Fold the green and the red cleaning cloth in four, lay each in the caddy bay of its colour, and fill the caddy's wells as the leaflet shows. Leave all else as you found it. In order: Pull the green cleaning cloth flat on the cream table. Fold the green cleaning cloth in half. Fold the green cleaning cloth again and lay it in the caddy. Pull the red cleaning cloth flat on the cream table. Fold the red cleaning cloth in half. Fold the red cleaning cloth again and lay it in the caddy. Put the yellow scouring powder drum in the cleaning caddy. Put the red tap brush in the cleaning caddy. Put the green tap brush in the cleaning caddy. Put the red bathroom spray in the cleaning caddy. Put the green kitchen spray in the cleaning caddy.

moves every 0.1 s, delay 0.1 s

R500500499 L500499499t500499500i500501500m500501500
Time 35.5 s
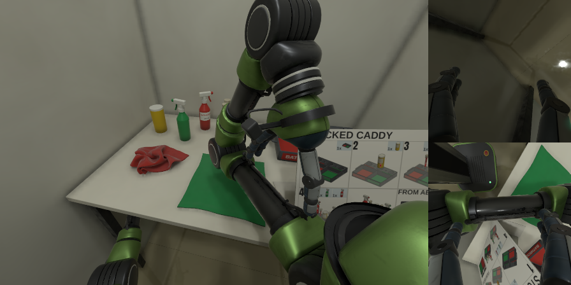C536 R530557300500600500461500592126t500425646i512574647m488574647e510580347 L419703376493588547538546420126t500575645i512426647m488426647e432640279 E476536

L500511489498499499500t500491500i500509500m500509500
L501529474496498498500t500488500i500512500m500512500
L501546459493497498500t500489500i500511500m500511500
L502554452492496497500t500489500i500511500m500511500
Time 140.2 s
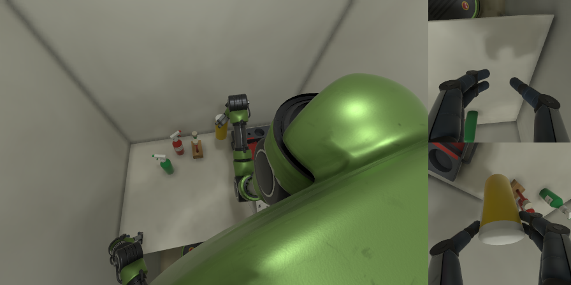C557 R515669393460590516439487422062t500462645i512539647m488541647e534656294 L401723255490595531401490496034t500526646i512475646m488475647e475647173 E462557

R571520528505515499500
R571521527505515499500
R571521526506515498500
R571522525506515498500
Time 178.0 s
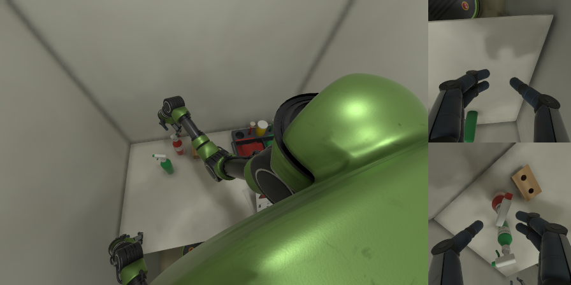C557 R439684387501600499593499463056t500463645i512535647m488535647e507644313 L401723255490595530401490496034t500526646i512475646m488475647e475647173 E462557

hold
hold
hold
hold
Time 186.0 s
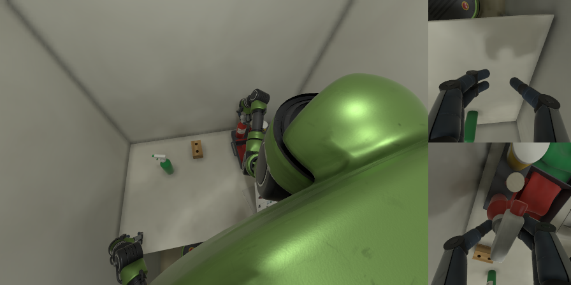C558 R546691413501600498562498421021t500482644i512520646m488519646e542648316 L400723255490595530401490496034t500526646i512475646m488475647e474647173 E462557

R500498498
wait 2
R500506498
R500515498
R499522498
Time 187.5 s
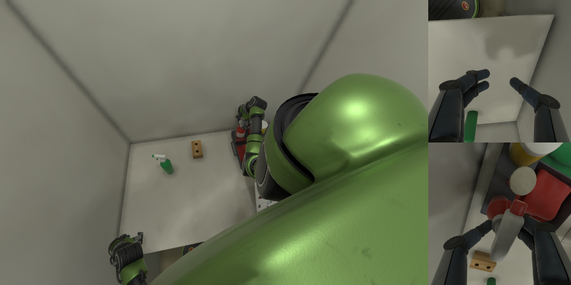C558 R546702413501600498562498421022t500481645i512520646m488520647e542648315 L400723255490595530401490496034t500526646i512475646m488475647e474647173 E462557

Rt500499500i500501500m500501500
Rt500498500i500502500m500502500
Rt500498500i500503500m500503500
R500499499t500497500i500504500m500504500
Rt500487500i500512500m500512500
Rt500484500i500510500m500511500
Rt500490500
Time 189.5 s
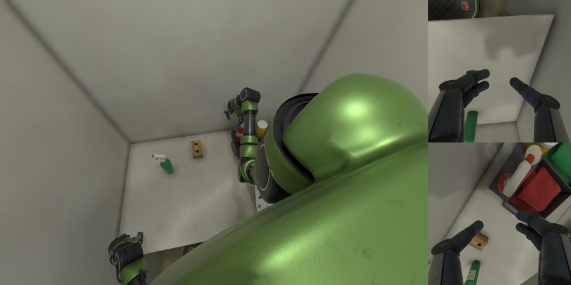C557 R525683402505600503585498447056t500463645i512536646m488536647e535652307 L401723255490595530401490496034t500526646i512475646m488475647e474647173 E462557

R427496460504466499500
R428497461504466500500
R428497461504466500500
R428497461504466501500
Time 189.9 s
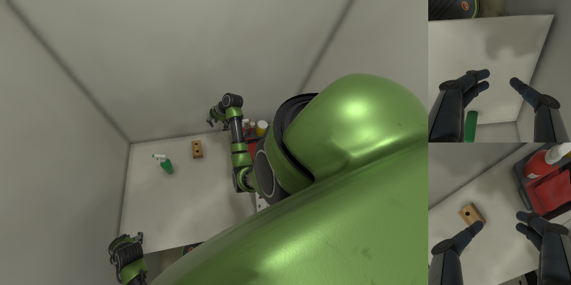C557 R503682391505600509598497478056t500463645i512536646m488536647e531654302 L401723255490595530401490496034t500526646i512475646m488475647e474647173 E462557

R427497461504466502500
R427497462504467502500
R428497462504466502500
R428497462503466502500
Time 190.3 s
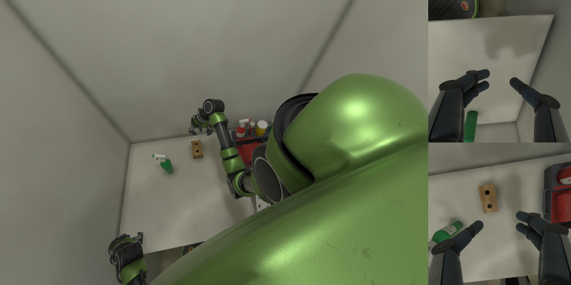C557 R479681379500599514599498517056t500463645i512536646m488536647e526654298 L401723255490595530401490496034t500526646i512475646m488475647e475647173 E462557

R428498462503466503500
R428498462503467504500
R429498461503467504500
R429497461503466504500
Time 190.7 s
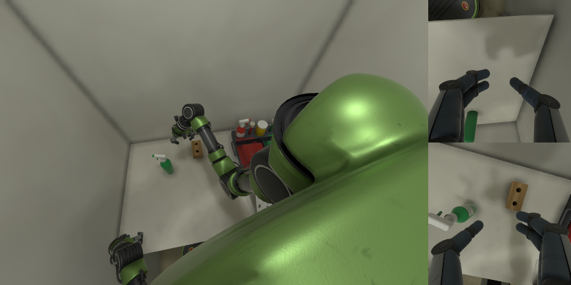C557 R452680366490598517583498556056t500463645i512536646m488536647e518653299 L401723255490595530401490496034t500526646i512475646m488475647e475647173 E462557

R430498463502467504500
R434501466502469504500
R451510474501477504500
R471517484500486503500
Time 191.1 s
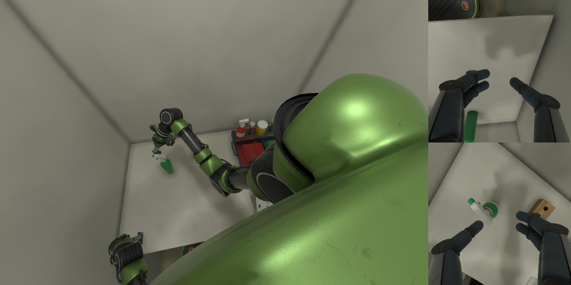C557 R432680355482597515560499580056t500463645i512536646m488536647e510650302 L401723255490595530401490496034t500526646i512475646m488475647e475647173 E462557

R489516492
R497509497500498501500
hold
hold
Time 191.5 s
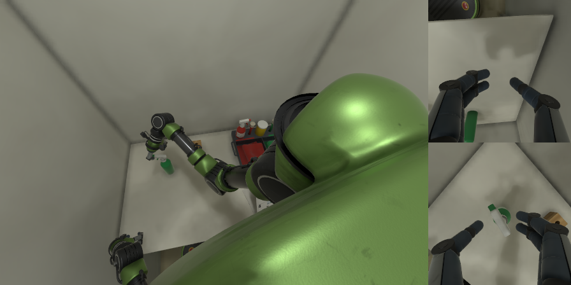C557 R424685351478597513549500587056t500463645i512536646m488536647e507649302 L401723255490595531401490496034t500526646i512475646m488475647e475647173 E462557

hold
hold
hold
R502499500
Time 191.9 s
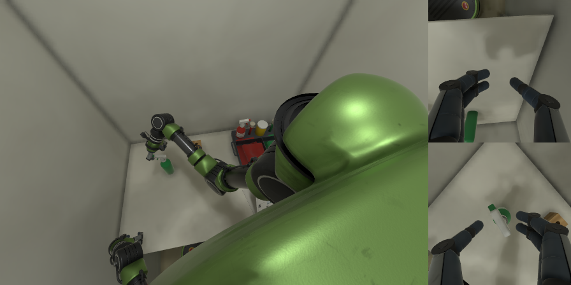C557 R424685351478597513549500587056t500463645i512536646m488536647e507649302 L401723255490595531401490496034t500526646i512475646m488475647e475647173 E462557

hold
R502500500
hold
R501500500
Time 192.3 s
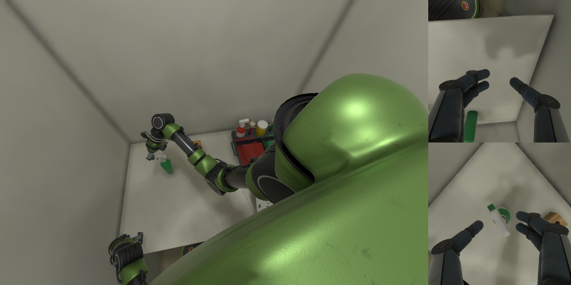C557 R424685351478597513549500587056t500463645i512536646m488536647e507649302 L401723255490595531401490496034t500526646i512475646m488475647e475647173 E462557

hold
hold
R507508497t500505500i500495500m500495500
R511519495
R512533495t500501500i500499500m500499500
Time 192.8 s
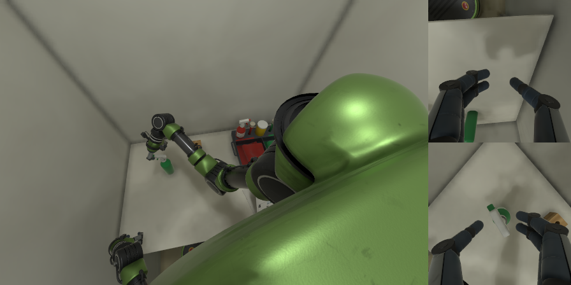C557 R424686351478597513549500587054t500464645i512535646m488535647e507649302 L401723255490595531401490496034t500526646i512475646m488475647e475647173 E462557

R508540497500499501500t500508499i500494499m500494499
R504539499t500501500i500500501m500499500
R502533499t500507499i500495500m500494499
R501521499500500500500t500498501i500501501m500501501
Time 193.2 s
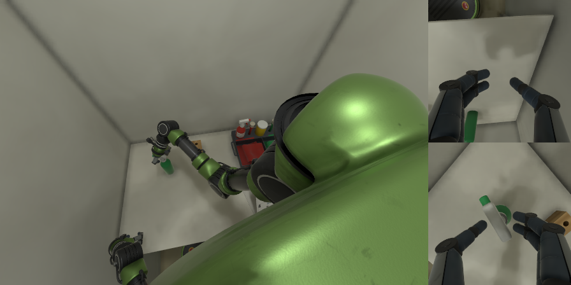C557 R427699350477597512549500587044t500470645i512531647m488530646e511651299 L401723255490595531401490496034t500526646i512475646m488475647e475647173 E462557

Rm500502500
hold
R501500499m500501500
hold
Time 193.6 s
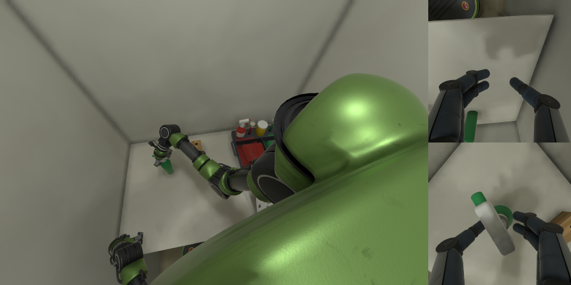C557 R427703350477597512549500587046t500468646i512531647m488531647e511651299 L401723255490595531401490496034t500526646i512475646m488475647e475647173 E462557

hold
Rt500505500i500494500m500495500
hold
Rt500505500i500494500m500495500
Rt500505500i500494500m500495500
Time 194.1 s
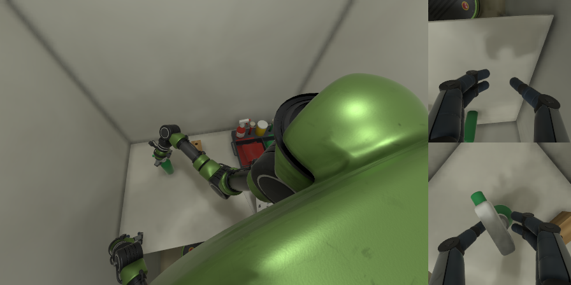C557 R427703350477597512549500587036t500473646i512526647m488526647e511651299 L401723255490595531401490496034t500526646i512475646m488475647e475647173 E462557

Rt500505500i500494500m500495500
Rt500506500i500494500m500495500
Rt500506500i500494500m500495500
Rt500500499i500498499m500495500
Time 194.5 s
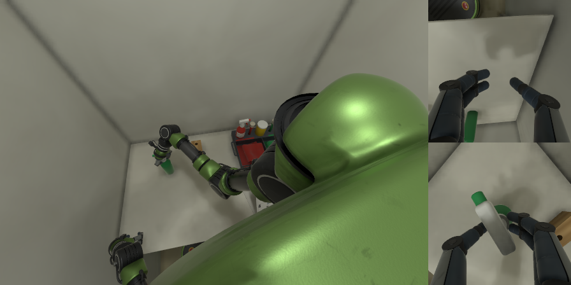C557 R427703350477597512549500587026t500478646i512520647m488521647e511651299 L401723255490595531401490496034t500526646i512475646m488475647e475647173 E462557

Rt500499499i500499499m500495500
Rt500509498i500493498m500496499
Rt500522492i500484495m500488495
Rt500527488i500480492m500483493
R503491500500501500500t500525489i500480492
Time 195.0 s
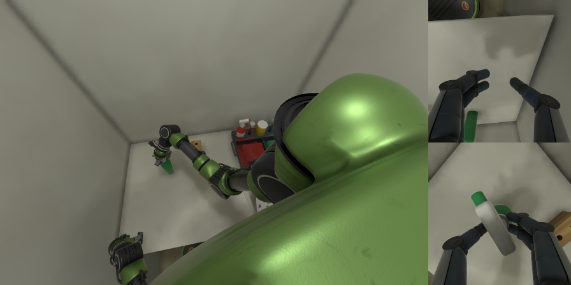C557 R427703350477597512549500587022t500480645i512519647m488519646e511651299 L401723255490595531401490496034t500526646i512475646m488475647e475647173 E462557

R506477501500503500500i500479492
R520467505500509500500t500525489i500478491m500481492
R541466511500519499500t500527487i500475490m500479491
R561470516500527498500t500530484i500473488m500476489
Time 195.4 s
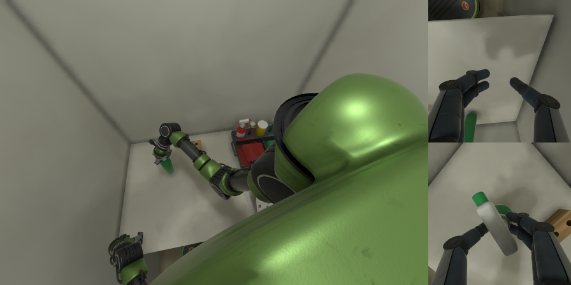C557 R431696351478597514553500585021t500481645i512519647m488519646e515652297 L401723255490595530401490496034t500526646i512475646m488475647e475647173 E462557

R573475519499533497500t500531483i500472487m500475488
R577477520499534497500
R578480520499535498500
R578482520499535498500
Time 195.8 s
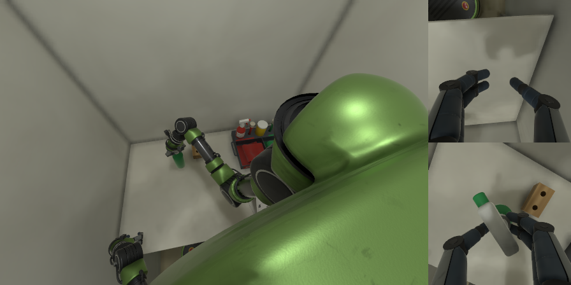C557 R453688358487597519580499560021t500481644i512519647m488519646e526656289 L401723255490595531401490496034t500526646i512475646m488475647e475647173 E462557

R578483519499535498500
R578484519499535498500
R579486518499535498500
R580487517499535498500
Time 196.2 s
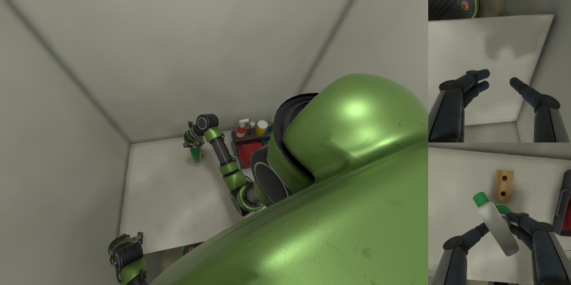C557 R479683364496598521597499525021t500481644i512519647m488519646e533657282 L401723255490595531401490496034t500526646i512475646m488475647e475647173 E462557

R581489517500534499500
R581490516500533499500
R581492516501532499500
R581493515501531498500
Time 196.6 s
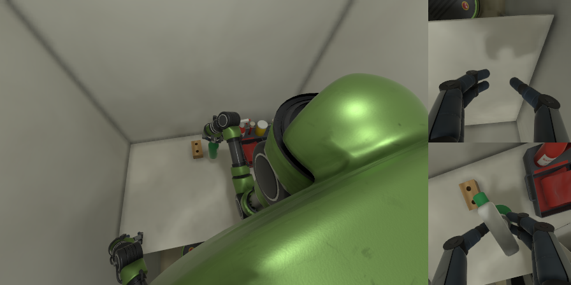C557 R506680370504598520599498486021t500481644i512519647m488519646e535657277 L400723255490595531401490496034t500526646i512475646m488475647e474647173 E462557

R581494515501531498500
R581495515501530497500
R581495516502529497500
R582496516502528496500
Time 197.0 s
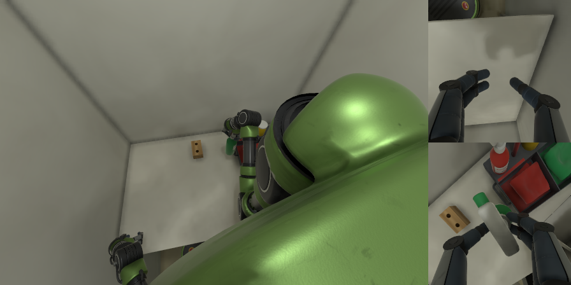C557 R532679375512598517588497453021t500481644i512519647m488519646e535657278 L400723255490595531401490496034t500526646i512475646m488475647e474647173 E462557

R581497517502528496500t500530485
R581497518502527496500
R581497520502527496500
R580497522502526496500
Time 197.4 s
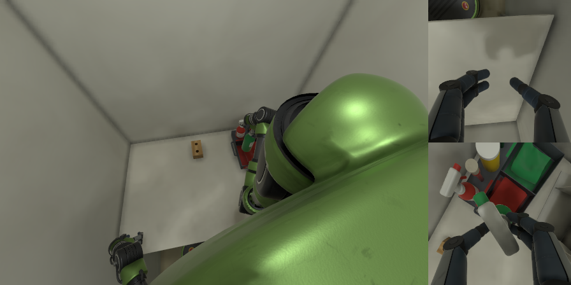C557 R559678380520597514569496428021t500481644i512519647m488518646e538657285 L400723255490595531401490496034t500526646i512475646m488475647e474647173 E462557

R580498524501526495500
R578499528501526495500
R576499532501526496500
R573500538501526497500
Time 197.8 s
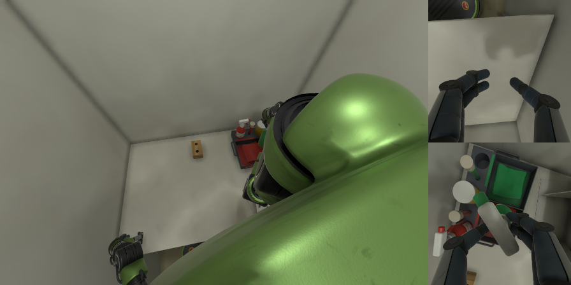C557 R585678388527596507545494411021t500481644i512519647m488519646e545654297 L400723255490595531401490496034t500526646i512475646m488475647e474647173 E462557

R570500544502526498500
R564501551502526499500
R557503558503526500500
R546505563503525501500
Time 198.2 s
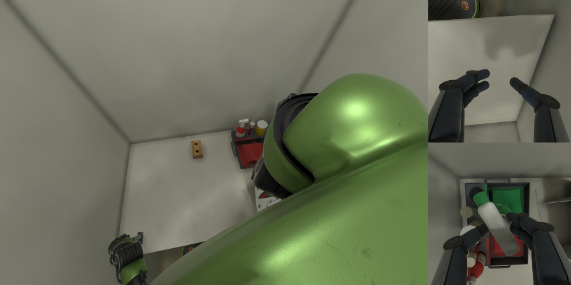C557 R605679400529596501520495402021t500481644i512519647m488519646e553649310 L400723255490595531401490496034t500526646i512475646m488475647e474647173 E462557

R534508566505524502500
R521512556505518502500
R511518537504512501500
R504517517i500471487m500474488
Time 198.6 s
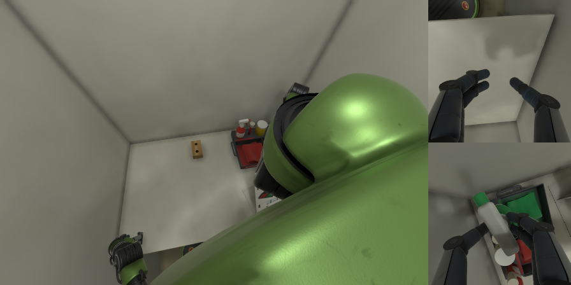C558 R619684422526597496491498400021t500481644i512519647m488518646e564633331 L400723255490595530401490496034t500526646i512475646m488475647e474647173 E462557

R500511505
hold
hold
hold
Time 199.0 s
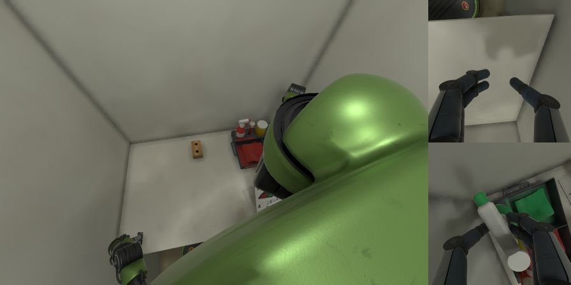C558 R620688425526597496488500401021t500481644i512519647m488518646e564632332 L400723255490595530401490496034t500526646i512475646m488475647e474647173 E462557

hold
hold
hold
R499496498
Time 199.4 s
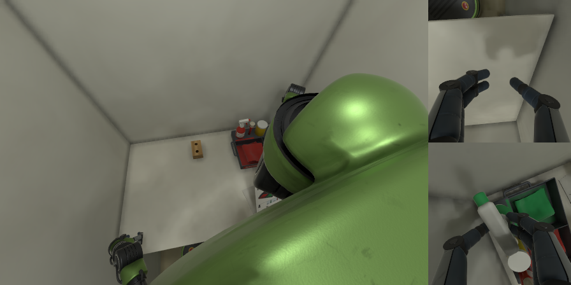C558 R620688425526597497488500401021t500481644i512519647m488518646e564632332 L400723255490595530401490496034t500526646i512475646m488475647e474647173 E462557

hold
hold
Rt500529486m500474487
hold
hold
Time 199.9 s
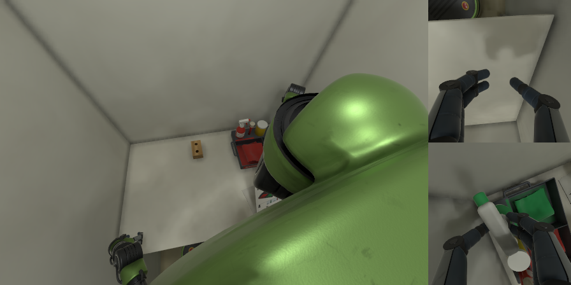C558 R620688425526597497488500401021t500481644i512519647m488518646e564632332 L400723255490595530401490496034t500526646i512475646m488475647e474647173 E462557

R500497499499500501500
R499498499497500502500
R499500499496500502500
R499503499
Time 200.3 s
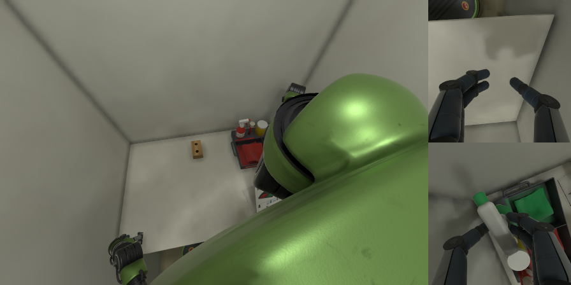C558 R620688425524597495488498401021t500481644i512519647m488518646e565631333 L400723255490595530401490496034t500526646i512475646m488475647e474647173 E462557

R500503499
R500504499
R499504498
R499504498
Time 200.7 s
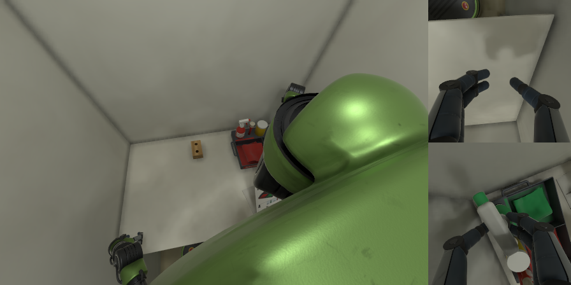C558 R620690425524597493488495401021t500481645i512519647m488518646e565629335 L400723255490595530401490496034t500526646i512475646m488475647e474647173 E462557

hold
hold
hold
hold
R500506498
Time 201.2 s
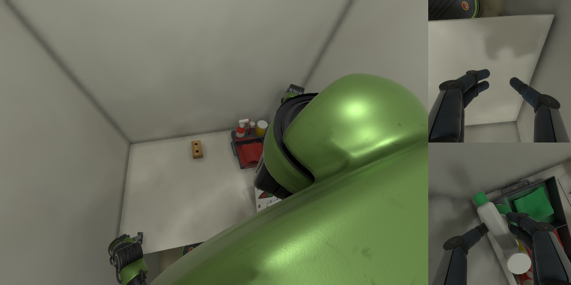C558 R620691426524597493488496401021t500481645i512519647m488518646e565629335 L400723255490595530401490496034t500526646i512475646m488475647e474647173 E462557

R500514498
R500521498
R500521499
R499518499
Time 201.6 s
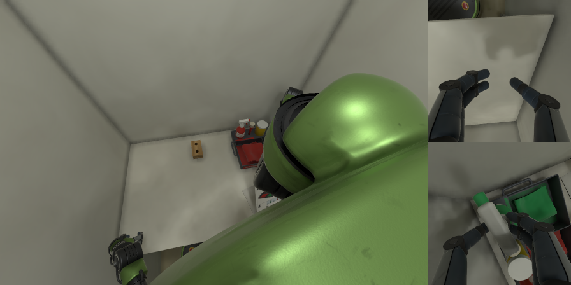C558 R620698425524597493488495401021t500481644i512519647m488518646e566628336 L400723255490595530401490496034t500526646i512475646m488475647e474647173 E462557

R499514498
hold
R499502498
hold
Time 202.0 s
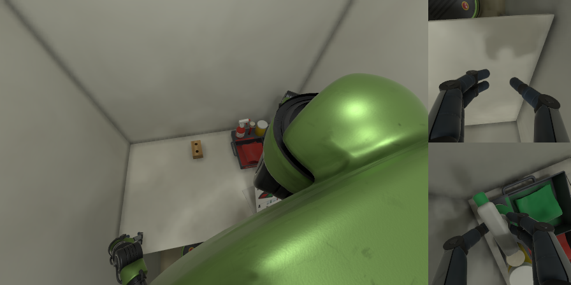C558 R620702425524597493488496401021t500481645i512519647m488518646e566627336 L400723255490595530401490496034t500526646i512475646m488475647e474647173 E462557

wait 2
R500499498t500515494i500485494m500486494
Rt500499500i500499500m500499500
Rt500499500i500501500m500501500
Rt500498500i500503500m500503500
Rt500497500i500503500m500503500
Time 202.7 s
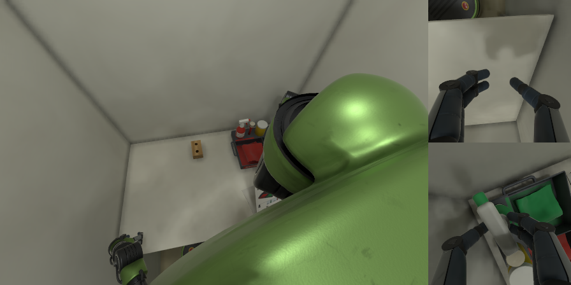C557 R620702426524597493488496401026t500478645i512521647m488521647e566627337 L400723255490595530401490496034t500526646i512475646m488475647e474647173 E462557

R500499499t500492500i500509500m500508500
Rt500487500i500513499m500514500
Rt500490500i500510499m500511500
Rm500506500
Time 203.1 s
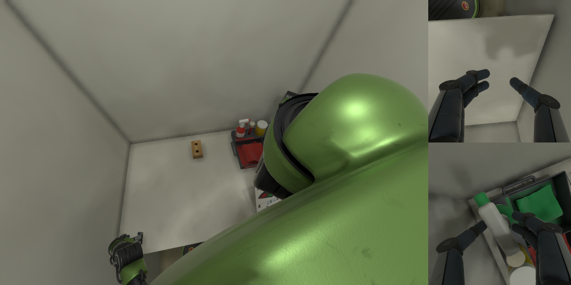C558 R620702426524597493488496401049t500467645i512532647m488532647e566627337 L400723255490595530401490496034t500526646i512475646m488475647e474647173 E462557

hold
Rt500499501
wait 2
R500479499
R500460498
R499443496
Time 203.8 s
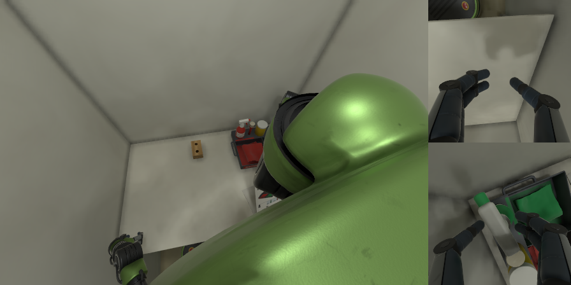C558 R620700426524597493488496401052t500465646i512534646m488534647e566628336 L400723255490595530401490496034t500526646i512475646m488475647e474647173 E462557

R498440489499501500500
R496442473498504499500
R494448454496507498500
R491457436495511497500
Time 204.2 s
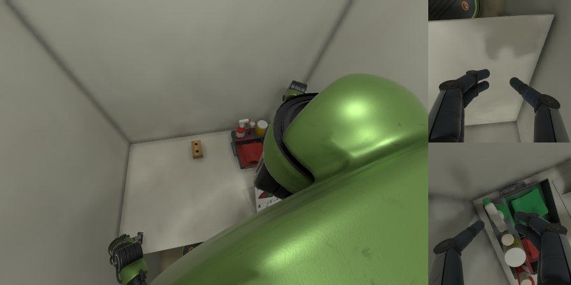C558 R619683423524597492487496401052t500465646i512534646m488534647e564632333 L400723255490595530401490496034t500526646i512475646m488475647e474647173 E462557

R490466430494512496500
R492479446495510497500
R496490469497506499500
hold
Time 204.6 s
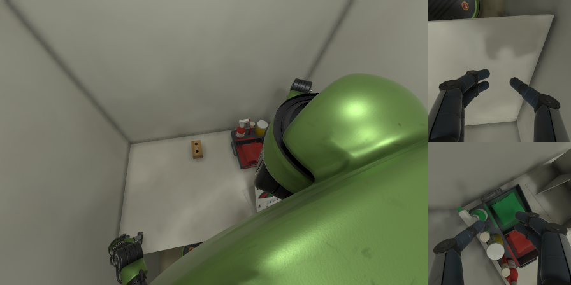C557 R616670402527595485475492404052t500465646i512534646m488534647e559642321 L400723255490595530401490496034t500526646i512475646m488475647e474647174 E462557

hold
hold
R500499499
hold
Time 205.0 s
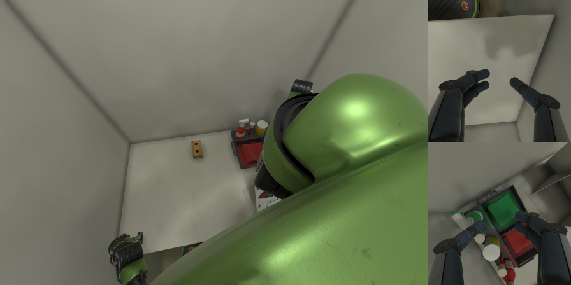C558 R616670401526595483473490404052t500465646i512534646m488534647e559642320 L400723255489595530401490496034t500526646i512475646m488475647e474647173 E462557

hold
hold
R500499498
hold
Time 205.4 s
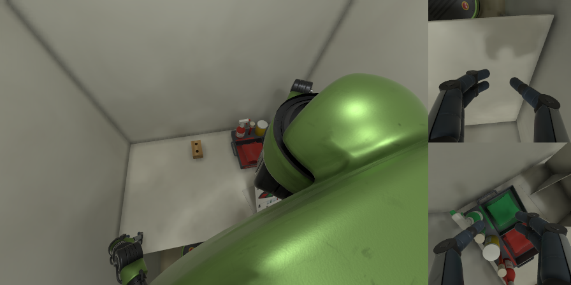C557 R616670401526595483473490404052t500465646i512534646m488534647e559642321 L400723255490595531401490496034t500526646i512475646m488475647e474647173 E462557

hold
hold
hold
hold
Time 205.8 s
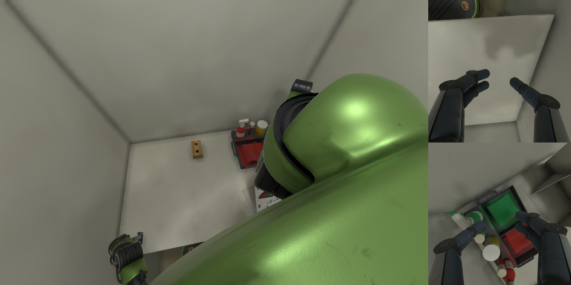C558 R616670400526595483473490404052t500465646i512534646m488534647e559642320 L400723255490595530401490496034t500526646i512475646m488475647e474647173 E462557

hold
hold
hold
hold
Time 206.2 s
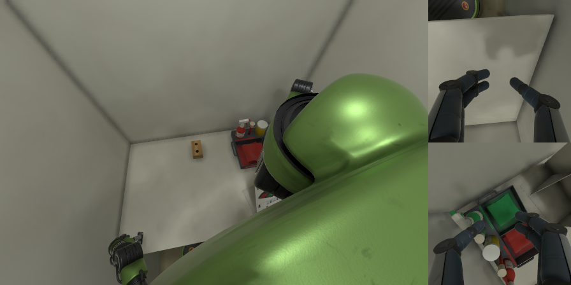C557 R616670400526595483473490404052t500465646i512534646m488534647e559642320 L400723255490595530401490496034t500526646i512475646m488475647e474647173 E462557

done
